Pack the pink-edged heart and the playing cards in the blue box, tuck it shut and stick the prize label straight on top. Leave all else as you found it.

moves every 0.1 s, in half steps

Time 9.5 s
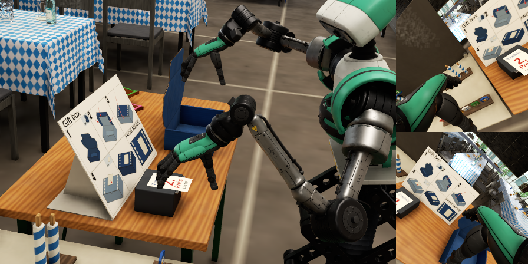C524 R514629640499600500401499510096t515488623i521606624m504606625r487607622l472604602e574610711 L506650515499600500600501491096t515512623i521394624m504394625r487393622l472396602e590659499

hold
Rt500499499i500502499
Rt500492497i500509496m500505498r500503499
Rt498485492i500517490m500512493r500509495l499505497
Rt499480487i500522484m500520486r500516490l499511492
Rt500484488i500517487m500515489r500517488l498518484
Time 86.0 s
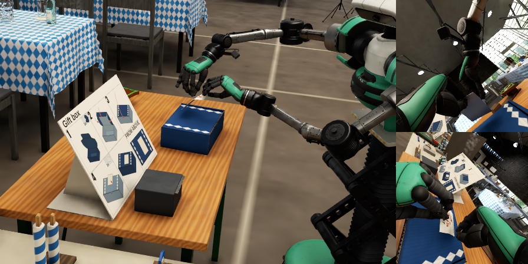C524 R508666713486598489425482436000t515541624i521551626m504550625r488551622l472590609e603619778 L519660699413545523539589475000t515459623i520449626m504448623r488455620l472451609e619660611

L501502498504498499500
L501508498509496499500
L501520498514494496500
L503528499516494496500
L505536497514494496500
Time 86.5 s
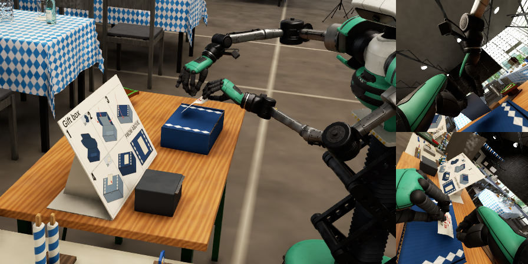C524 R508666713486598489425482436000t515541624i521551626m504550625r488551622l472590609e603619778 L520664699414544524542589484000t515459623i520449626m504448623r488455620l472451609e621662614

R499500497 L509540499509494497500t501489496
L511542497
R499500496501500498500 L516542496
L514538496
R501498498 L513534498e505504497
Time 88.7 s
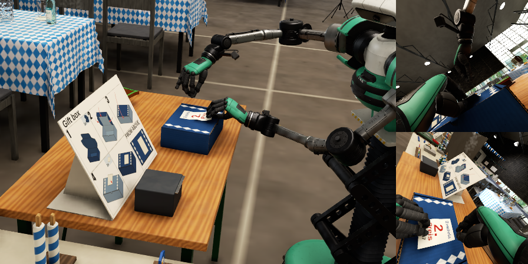C524 R507667710487599489425483436000t515541624i521551626m504550625r488551622l472590609e602619777 L524680698414545523543589489000t515461624i521449626m504449623r488454621l472451609e625667615

R503526476 L500492500t500501500m500498500r500498500l500498500
R505532470 L500492500502500501500t500502500i500498500m500498500r500497500l500497500
R504536468 L500490500t500502500i500497500m500497500r500497500l500497500
R504536472 Lt500506500i500493500m500494501r500493500l500493500
R502532480 L500494500t500509500i500490500m500493501r500487501l500490500
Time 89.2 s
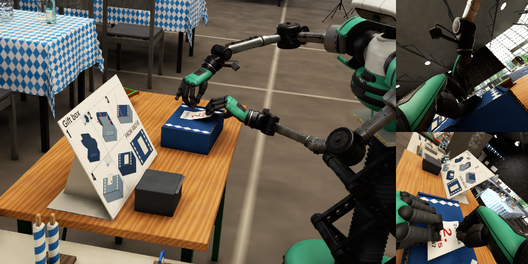C524 R508676704487599489425483436000t515541624i521551626m504550625r488551622l472590609e600622774 L524678698414544524543590490008t515466624i521444625m504443624r488448621l472445609e625667615

R504528489 Lt500509500m500494501r500489500l500489500
R502526494 Lt500507500m500496501r500492500l500492500
R501520498 Li500499500r500496500
R501518498
R502512501
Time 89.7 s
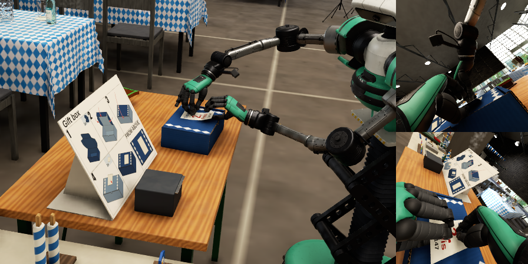C524 R508681702487598489425483436000t515541624i521551626m504550625r488551622l472590609e599624773 L524678698413544523543590490022t515474624i521438625m504438625r488437622l472435609e625667615

R502512501t501507498i500494498m500498500 Lt500499500
R500512500500500500500t502517493i499489495m500496498l500499500 Lt500498500
R500510500t503525487i499484492m501493496
Ri498485493l500499500 Lt500497500
Rt504519490i501487494m500495497l500498501
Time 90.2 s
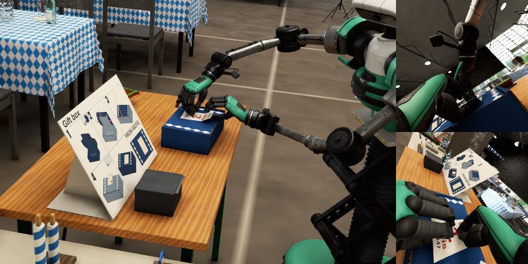C524 R508681702487598489425482436000t514545622i518552625m505549624r488551622l472589609e599625773 L524678698413544524543590490020t515473624i521438625m504438625r488437622l472435609e625667615

Rt504521489i501484493m500494497 Lt501497500
L500496500t501497500
Rl501501500 L500494500
Rt505520490i501484493 L500488500
Rt505521490i502483493 L503482499
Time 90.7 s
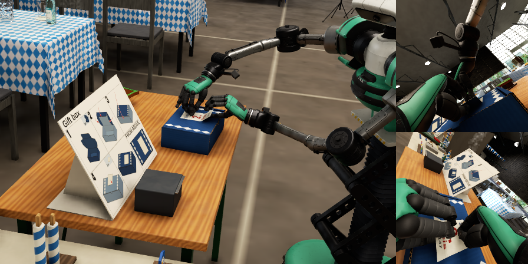C524 R508682702486598488425482436000t513546622i516553625m504549624r488550622l472588610e599625773 L524677698414544523543590490019t515472625i521438625m504438625r488437622l472435609e625667615

L507474498
L513468498
L523462494t500495499
L533458489t501495499
L538456478t500496499
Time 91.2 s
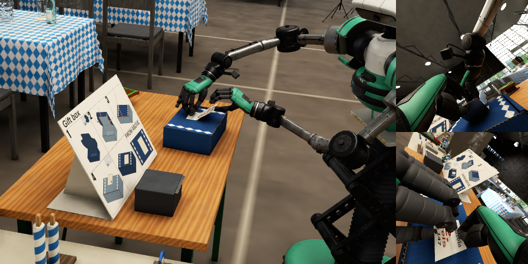C524 R508681702486598488425482436000t513546622i516553626m504549624r488550622l472588610e599625773 L529668696414544523543590490019t515472625i521438625m504438625r488437622l472435609e626667611

L538456464m500499500e515502446
R506508500 L527460441e512494433
R511506499 L508468421t500499499
R522506496 L488472404
R531506495 L478476397t500501500
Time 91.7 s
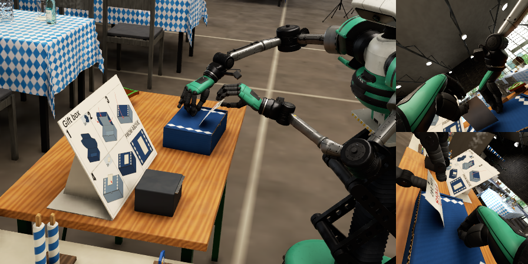C524 R510682702486598489425482436000t513546622i517553626m504549624r488550622l472588610e600625774 L533660681414544523543590490015t515468623i521438625m504437625r488437622l472435609e631666594

R540506492 L476478402e514472429
R545506489e515490519 L478480416t500502500
R548506488t504513494i503486495m500496498 L482486438t500502500
R546506485t503505498i504491497m500499500l500502499 L488492459
R535506482t501496501i503496499m500501501 L496496480
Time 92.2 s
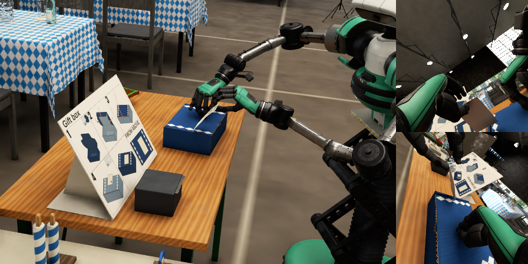C524 R521682699486598489425482436000t514545622i521552626m504549624r488550622l472588610e604623778 L528656661414544524543590490018t515470624i521438625m504437625r488437622l472435609e634660581

R522506477i501497499m500501501 Lt500501501
R498506479t501502499i499495498m500500501
R478506483501498498500t502513494i499489495m500497498
R456504495t503523489i498485493m500495497l500502499
R441504507t503522489
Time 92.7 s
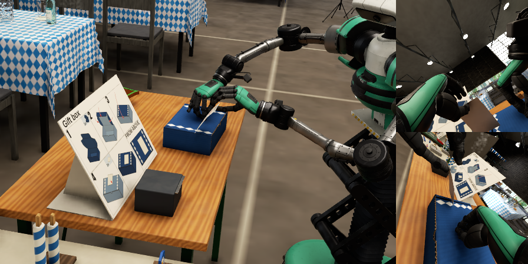C524 R519682695487598489426483435000t515546621i523550625m503547623r488550622l472587610e601624775 L528655661413544523543590490019t515471625i521438625m504437625r488437622l472435609e634660581

R436504516m501496498r500501500
R440502523t503516492i495490495
R455502532t503513494
R471502541
R495504542i497489495
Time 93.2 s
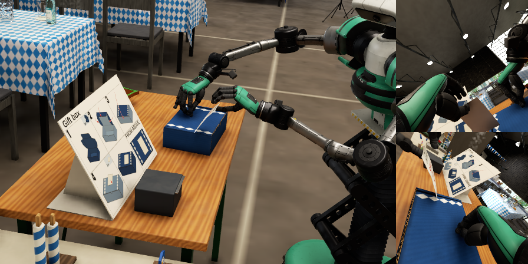C524 R506682702487598489426483435000t514555619i523548624m504548623r488551622l472586610e598625770 L528655660413544523543590490019t515471625i521438625m504437625r488437622l472435609e634660581

R515504540
R535504528t502505498i496493497m501497499l500504499e527488535
R550504515t500496501i496500500m500500501
R561504500t499489503i498503501m500502501l500504499
R566506489t499489503i500501501m500501501
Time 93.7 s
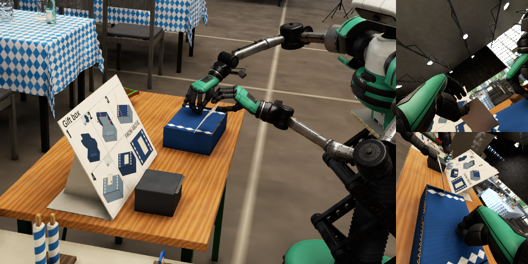C524 R516682706486598489426482435000t514554618i522548624m504548624r488551622l472590609e604623778 L528655661413544524543590490019t515471625i521438625m504437625r488437622l472435609e634660581

R563506486t499489503
R554504487i501502501
R541504490t498490503m500502502
R527504494t498490502i501502501m499503502
R514504496t497490502i501503501
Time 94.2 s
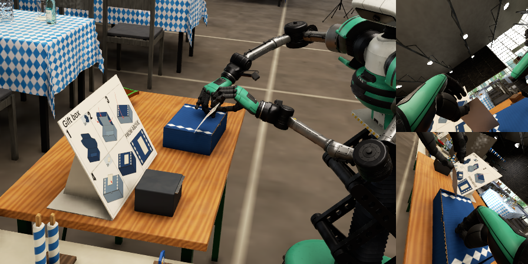C524 R527682703486598489426482435000t514551617i523547625m504547624r488551622l472590609e609623783 L528655661413544523543590490019t515471625i521438625m504437625r488437622l472435609e634660581

Rt497490502i502503501
Rt497490502i502504501
Rt496490502
R502502501i503505501 Lt500503499i500496500m500497500r500496500l500496501
R502494501t496485503i504511504m499510504r499505500l500498500 Lt500511499i500491500m500491500r500491500l500491501
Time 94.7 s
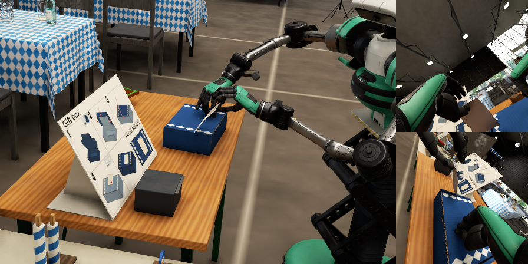C524 R527682703487598489426482435000t514550616i524547624m503546623r488551622l472590609e609623783 L528656661413544523543590490022t515472624i521436625m504436625r488435622l472433609e634660581

R503484499t496475503i504523505m499524505r499516501l500495501 Lt500519499i500486500m500486500r500489500l500487500
R504468487t495469503i503526504m499529503r499522501l501490500 Lt500521499i500487500m500487500r500489500l501487500
R504454472t499477502i500520502m501519499r500520500l500494500 Lt500517499r500491500
R507450456t501487502i497512500m501510498 Lt500511499
R509452450t502495502i496505499r501506499l500499500 Lt500505500
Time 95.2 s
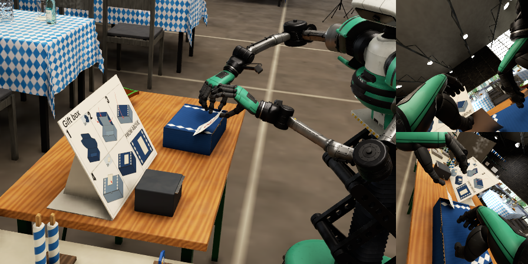C524 R528674698487598489426483435044t511517621i527577629m503575626r487575622l472581609e608621782 L528655661413544523543590490061t515497623i521421625m504421625r488421622l473418610e634660581

R508464454t502499502e480488483 Lt500500501
R504476466i497501499 Lt500496501
R504490480t502501501i498500498 Lt500494501
Ri498499498 Lt500494501
Rt501501501 Lt500494501
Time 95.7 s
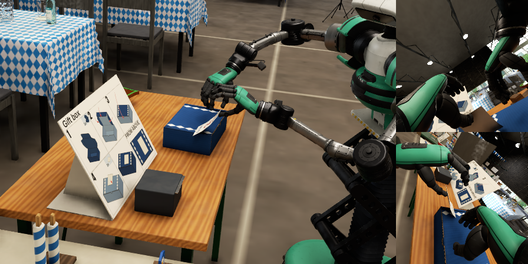C524 R529669691487598489426483435046t513516623i522578626m503577626r488578622l472580610e604620779 L528656661413544523543590490056t515492624i521421625m504421625r488420622l473418610e634660581

Rt501500501i499499499 Lt500495500
Rt501500501 Lt500496500
Rm501500499 Lt500497500
Lt500498500
hold
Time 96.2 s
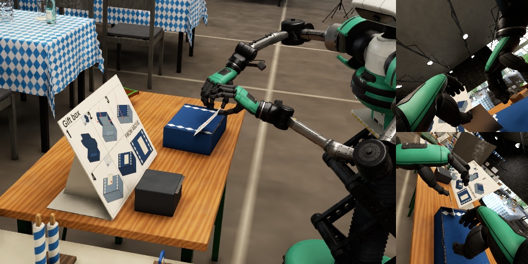C524 R529669691487598489426483435045t514516624i521577626m504577625r488578622l472580610e604620779 L528656661413544523543590490051t515487625i521421625m504421625r488420622l473418610e634660581

hold
R493498508t501502500i500496499m500498500r500497500l500499500 Li500503500m500502500r500503500l500501500
R485496521t501504501i500494500m500496501r500495500l500496500 Li500508500m500508500r500508500l500507500
R471494539500502500500t500504500m500496500r500495500 L500496500i500512500m500512500r500512500l500510500
R458492556t500504500i500496500m500495500r500495500l500496500 L500494500i500512500m500512500r500512500l500510500
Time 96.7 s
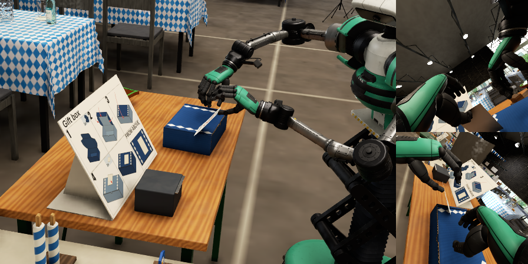C524 R526668695487598489425483436038t515519624i521572626m504574625r488573622l472577610e605619780 L528655661413544523543590490043t515486625i521428626m504428625r488428622l473425610e634660581

R447490569t500504500i500494500m500495500r500495500l500496500 L499490502t500498500i500500499m500498500r500505500
R442490578500502500500t500504500i500494500m500495500r500495500l500496500 L498486506t500492499i500499499m500496500
R444492581t500504500i500495500m500495500r500495500l500496500 L495484515t500492499
R450496579t500504500i500494500m500495500r500495500l500495500 L494486525t500492499i500503500m500502500r500502500l500503500
R464504568t500504500i500494500m500495500r500495500l501495500 L490492541t500494500i500504500m500503500r500503500
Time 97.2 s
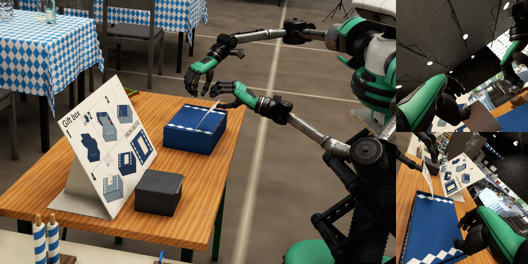C524 R512666716487599489425483437023t515526624i521563626m504565625r488565622l472569610e606619781 L527652664413544523543590490032t515478624i521433625m504430625r488434622l473432610e632660582

R477508556500502500500t500504500i500494500m500495500r500495500l501494500e506496506 L487496555m500504500r500503500l500504500
R490512539t500504500i500494500m500495500r500495500l500494500 L484500564t500495499i500504499m500504499r500503500l500504500e466502550
R497508524t500505500i500494500m500495500r500495500l500494500 L484502566t500494499i500505500m500504500r500504500l500504500
R501506509t500505500i500494500m500495500r500495500l500494500 L481502567t500493499i500505500m500504500
Rt500505500i499494500m500495500r500495500l500494500 L484504566t500493499i500504500m500503500l500502500
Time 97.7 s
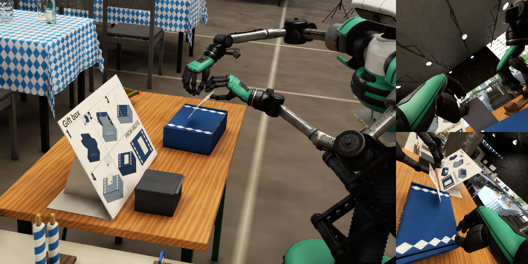C524 R510669723487599489424483437008t515532624i522554626m504558625r488557622l472560610e608619783 L522653681414544523543590490017t515469623i521439625m504436625r488439622l472437610e624661595

Rt500505500m500495500r500495500l500494500 L485504562t501493499i500505499m500505499r500503500l500503500
Rt500505500i500497499m500495500r500494500l500494500 L486506559t501492498i500506499m500505499r500504500l500504500e480496552
Rt500505500m500495500 L486508552t501493498i500506499m500505499r500504500l500504500
Rt500505500 L488508546t500493498i500505499m500504499r500504500l500504500
Rt500505500 L490508541t498508504i500492502m500497502r500494500l500495500
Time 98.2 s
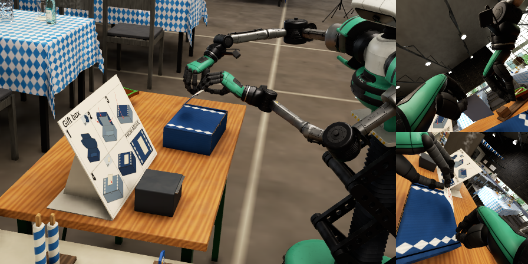C524 R510669723487599489424483437000t515539625i521551625m504551626r488551622l472553610e608619783 L518655694413544523543590490000t516459621i521447623m504442624r488444622l472442610e619660609

Rt500503499i499498499m500499499 L491508535t498511504l501495499
Rt501512495i499493497m500497498 L493506523t498513504i500491502m500496501l501495499
R502500501t502521491i499488495m500495497 L495504515t499508502i500497500l500497500
Rt501514495i499492497m500497499
Rt501503499i499497499m500500501 Li500501500
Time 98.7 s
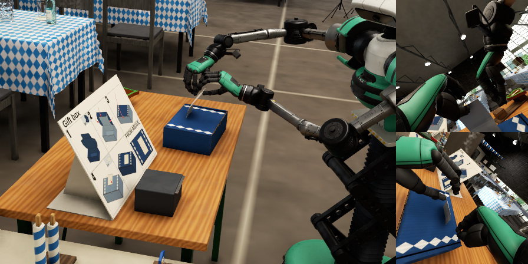C524 R510669723487599489424483437000t515543623i521551625m504549625r488551622l472553610e608619783 L517656699413544523543590490022t514474626i521437625m504438625r488437622l473435609e618660615

Rt501501500i499497499 Lt501499499
Rt501501499i500497499 Lt501498499
Rm500500499 Lt501497499
Lt501497499
Rt500503499 Lt501497499
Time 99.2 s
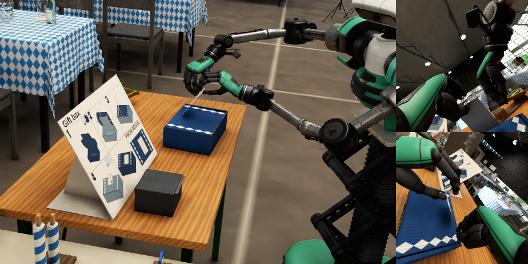C524 R510669723487599489424483437000t515541623i521551625m504549624r488551622l472553610e608619783 L517656699414544523543590490018t515471624i521438625m504438625r488437622l473435609e618660615

Lt501497500
Lt500498500
hold
hold
L500498500
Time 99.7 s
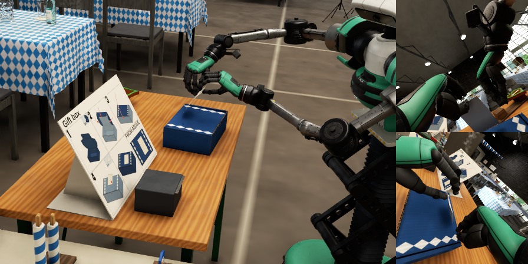C524 R510669723487599489424483437000t515541624i521551625m504550624r488551622l472553610e608619783 L517656699414544523543590490016t515468624i521438625m504438625r488437622l473435609e618660615

L500496500
L500492500
L502488501501502503500
L503488499502504507500
L503490497503506511500
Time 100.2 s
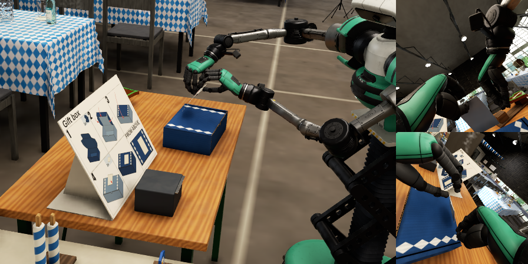C524 R510669723487599489424483437000t515541624i521551625m504550624r488551622l472553610e608619783 L517654699413542525540591490016t515468624i521438625m504438625r488437622l473435609e618660615

L503492497503508511500
L503494499505508512500t499500500
L502496501503506509500
L502498501502504507500
hold
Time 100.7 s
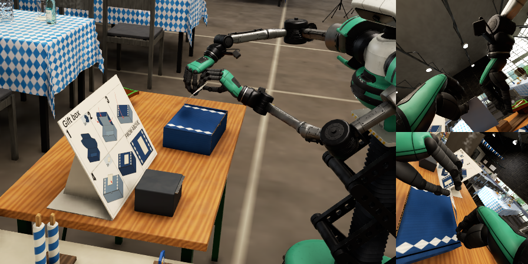C524 R510669723487599489424483437000t515541624i521551625m504550624r488551622l472553610e608619783 L517652699411534531533594490016t515468624i521438625m504438625r488437622l473435609e619660613

hold
hold
Lt500501500
hold
hold
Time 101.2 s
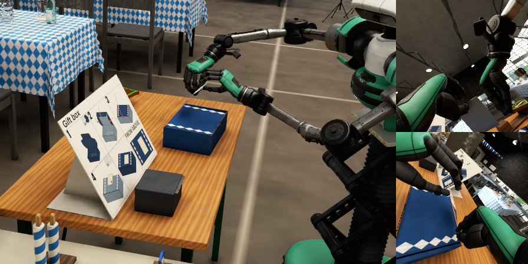C524 R510669723487599489424483437000t515541624i521551625m504550624r488551622l472553610e608619783 L517652699411534531532594490016t514469624i521438625m504438625r488437622l473435609e619660613

Lt501500500
hold
hold
hold
hold
Lt500499500
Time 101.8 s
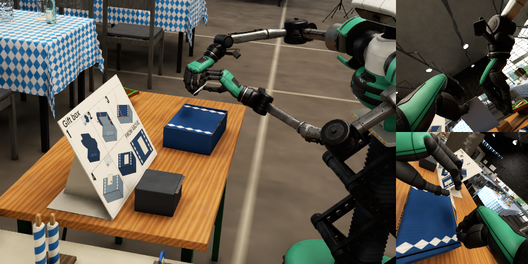C524 R510669723487599489424483437000t515541624i521551625m504550624r488551622l472553610e608619783 L517652699411534531532594490017t515469624i521438625m504438625r488437622l473435609e619660613

L501502498
L501506498
L501514498
L503522499
L503528499500498500500e501502503
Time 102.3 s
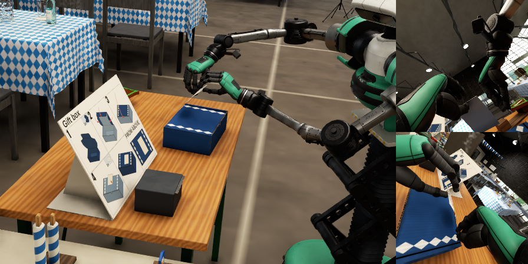C524 R510669723487599489424483437000t515541624i521551625m504550624r488551622l472553610e608619783 L517655699411534531532594490016t515468624i521438625m504438625r488437622l473435609e619661613

L503530499
L504528499
L507528498
L511524497499500497500
L516524496499500496500
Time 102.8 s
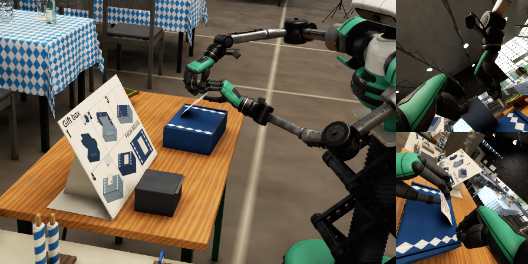C524 R510669723487599489424483437000t515541624i521551625m504550624r488551622l472553610e608619783 L519662698411534530533594490016t515468624i521438625m504438625r488437622l473435609e620662613

L520522496499500496500
L520524496498500493500t499501500
L518526495498500493500
L516526495498500493500
R499498497 L516528495498500493500
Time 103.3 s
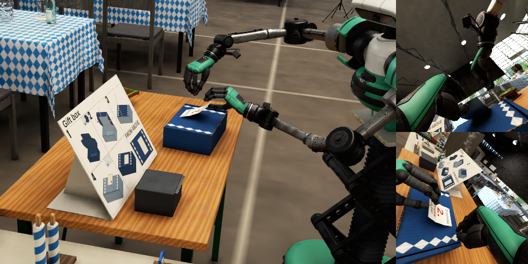C524 R510669723487599489424483437000t515541624i521551625m504550624r488551622l472553610e608619783 L523669697413539529538592489017t515469624i521438625m504438625r488437622l473435609e624665611

R499498491 L514528496498500493500
R499500483 L511528497498500493500
R498500474499500502500 L509526499
R495500467 L506520500499500497500t500499500
R494500465 L504516499499500497500
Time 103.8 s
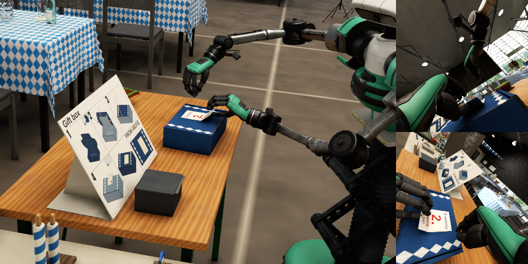C524 R509669718486598489424482437000t515541624i521551625m504550624r488550622l472553610e606620781 L526676696415544529542590488017t514469624i521438625m504438625r488437622l473435609e626667610

R495502469 L503508499t501499500
R496500478
R500500487
Lt501500500
R501500498
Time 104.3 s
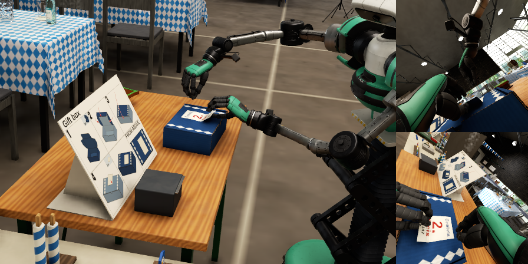C524 R508669713486598489424482437000t515541624i521551625m504550624r488550622l472553610e604620779 L526677696415545529543590487016t515468624i521438625m504438625r488437622l473435609e626667610

hold
hold
R500506494
R498516487
R493530475
R489538467
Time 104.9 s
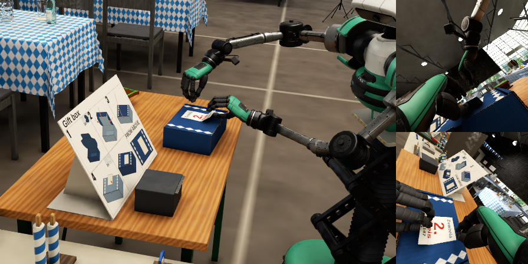C524 R508672711486598489424482437000t515541624i521551625m504550624r488550622l472553610e602621777 L526677696415545529543590487016t515468624i521438625m504438625r488437622l473435609e626667610

R491540468 Lt501501500
R495536475
R498528487
R502524492 Lt501500500
R507518498
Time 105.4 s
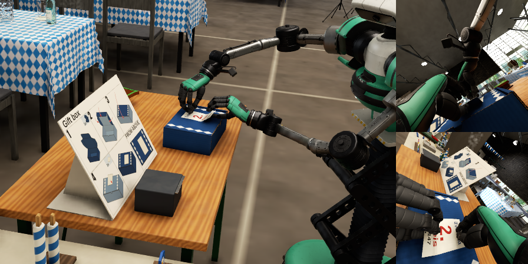C524 R506681705486598489424482437000t514541623i521551625m504550624r488550622l472553610e599625773 L526677696415545529543590487017t515470624i521438625m504438625r488437622l473435609e626667610

R511512497t501508498i499495498m500498500
R520512496501500498500t503517494i499489496m500496498 Lt501499500
R529510494t505525488i498484493m501493496
R535510494e512492516
R538510493
